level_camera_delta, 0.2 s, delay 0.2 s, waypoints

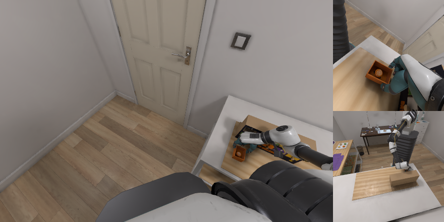R 413 709 289, -6 99 -12, -87 0 49, 30, tips 15 14 124, 15 76 125, 7 44 71, -10 40 62, -21 40 56. Base. Camera 745, 0 78 62, 100 0 0

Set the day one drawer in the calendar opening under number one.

R493469486491480505486t500515498i501486498m500500495r500500496l500500497 B501500500
